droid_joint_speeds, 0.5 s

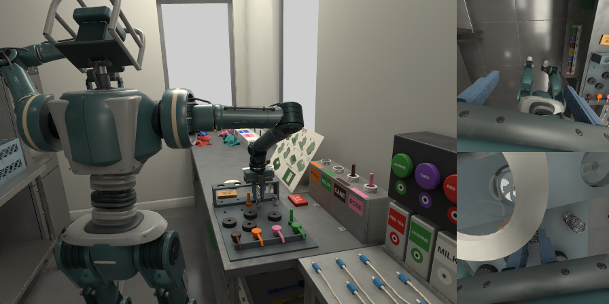R joints 78 85 -113 107 77 -58 12, 328 -442 62, 0 0 -100, 26 -97 0, 20. L joints 142 41 -102 111 135 -98 70, 322 144 487, 0 0 -100, 0 -100 0, 110. Torso joints 474. Base. Camera -817 -430 595, 96 9 -28, 8 -100 -5

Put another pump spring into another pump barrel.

[0.25, 0.16, 0.36, 0.19, 0.21, -0.58, 0.08, 0.84, 0.00, 0.00, 0.00, 0.00, 0.00, 0.00, 0.00, 0.00, 0.000, 0.000, 0.000, 0.000]
